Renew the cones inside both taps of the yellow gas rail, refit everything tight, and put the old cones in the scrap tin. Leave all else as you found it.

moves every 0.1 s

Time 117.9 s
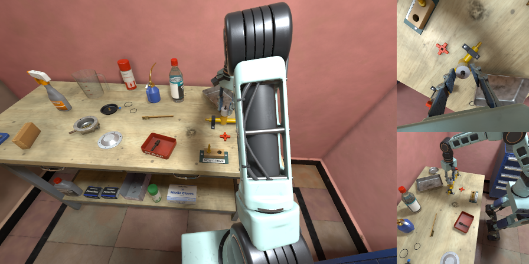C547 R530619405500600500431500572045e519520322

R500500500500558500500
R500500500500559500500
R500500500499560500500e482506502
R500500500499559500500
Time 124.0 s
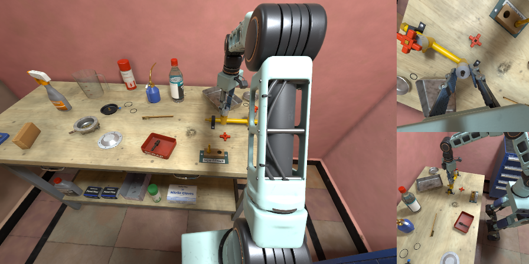C547 R530618405500600500429500429036e529519322

R500500500500478500500
R500500500500457500500
R500499500500450500500
R500499500500450500500
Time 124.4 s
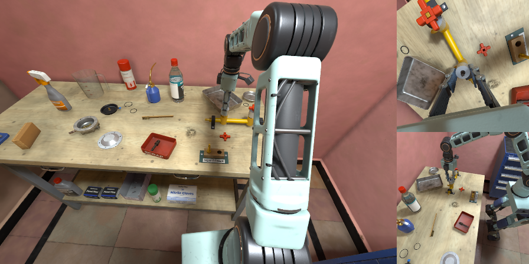C547 R530618405500600500482500402036e533519322

R500499500500450500500e508501500
R500498500500449500500
R500498500500449500500
R500498500500450500500
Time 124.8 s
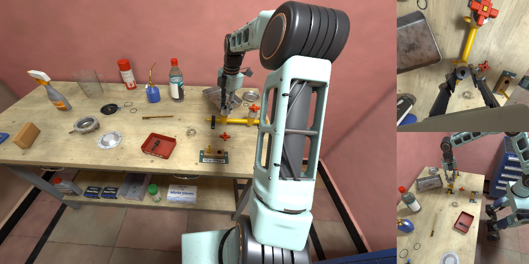C547 R530618405500600500555500417036e537520321

R500498500500450500500
R500498500500450500500
R500499500500458500500
R500499500500467500500
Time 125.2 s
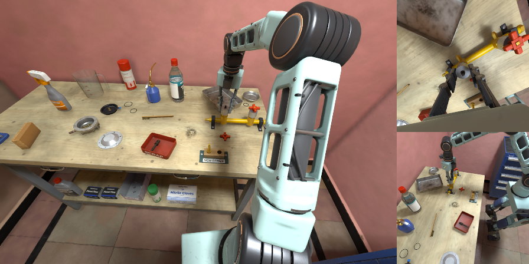C547 R530617405500600500595500470036e542520322

R500500500500481500500
R500500500
hold
R499499499500500500500
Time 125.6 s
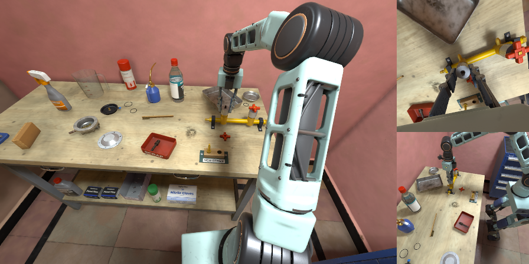C547 R530617405500600500598500481036e543521322

R500498500500502500500
R500492500500513500500
R500484500500527500500
R500478500500539500500
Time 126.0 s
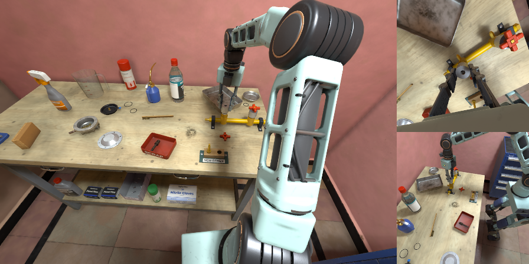C547 R530614405500600500592500461036e541520321

R500475499500545500500
R502477498499547500500
R506481495500548500500
R515490485500549500500
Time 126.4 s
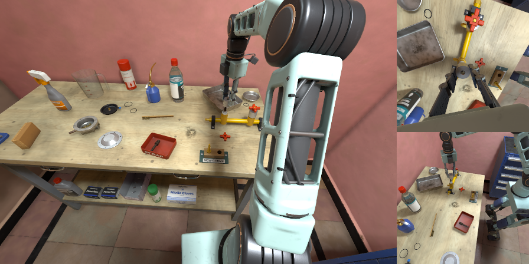C547 R532603403500600500536500407036e537516317

R523499476500548500500
R529507471500548500500
R531512469499549500500
R530517469499548500500
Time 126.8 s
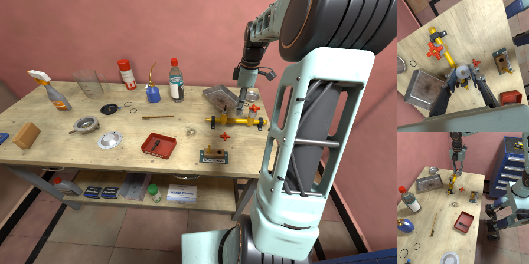C547 R544607390500600501464500407036e537510308

R528523471499548500500
R523531477500548500500
R516537483499548499500
R508538491499548500500
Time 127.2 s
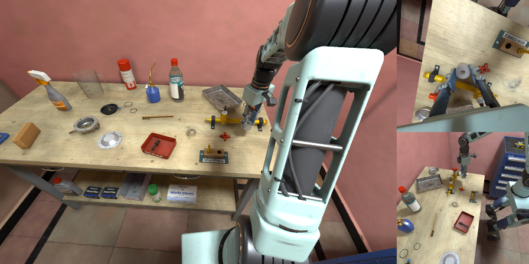C547 R553622381500600500411500455036e537509305

R503536497500547500500
R501529499500539499500
R500522499500528499500
R500516500500515500500
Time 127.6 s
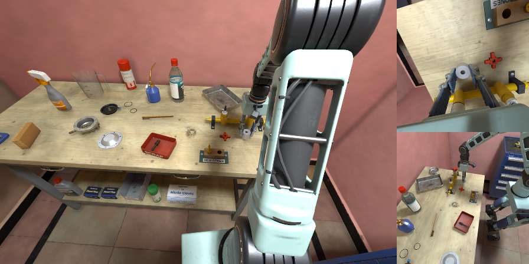C547 R554634381500600500400500505036e535512312

R500513500500505500513
R500508500
hold
hold
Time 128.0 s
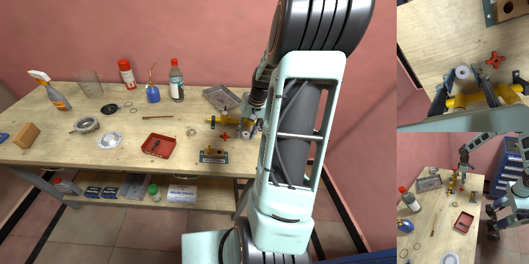C547 R553637381500600500400500507049e535513314

hold
hold
R500491500
R500480500
R499468501
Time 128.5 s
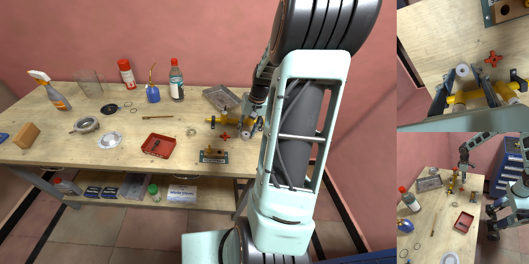C547 R553632381500600500400500507049e534512311

R496460504500500500485
R489458511
R482461519
R475469526
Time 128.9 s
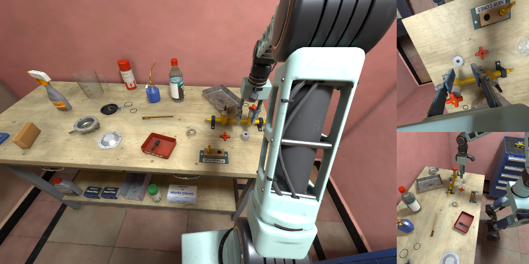C547 R549615386500600500400500507049e532509307

R470476531
R467482533
R468487532
R473494527
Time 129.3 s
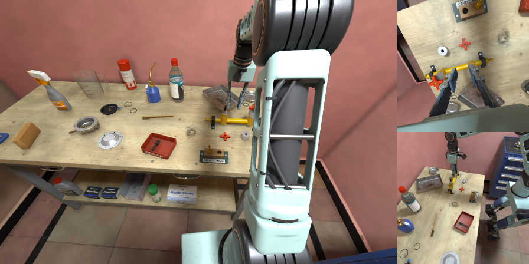C547 R535606399501600500400501507034e528514315

R480502521
R489513512
R496521504
R499520500
